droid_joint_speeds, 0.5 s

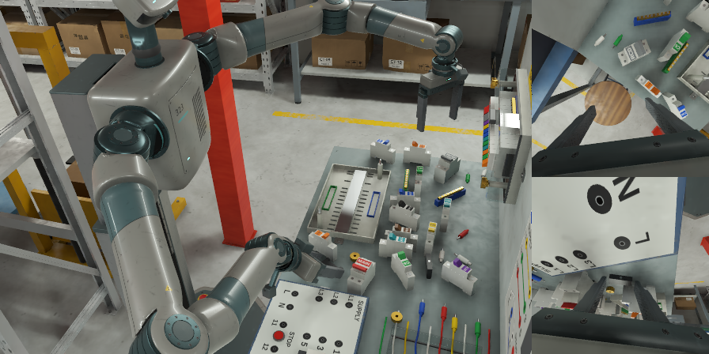R joints 70 59 -107 136 -155 38 -133, 474 -123 21, 40 58 -71, -82 57 1, 64. L joints 94 44 -104 64 -83 81 -31, 731 434 112, 0 0 -100, -77 -64 0, 114. Torso joints 769. Base. Camera 624 -988 977, -25 76 -61, 97 24 -9

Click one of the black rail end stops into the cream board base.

[0.01, 0.00, 0.00, -0.01, 0.02, 0.00, -0.01, 0.70, 0.00, 0.00, 0.00, 0.00, 0.00, 0.00, 0.00, 0.11, 0.000, 0.000, 0.000, 0.000]
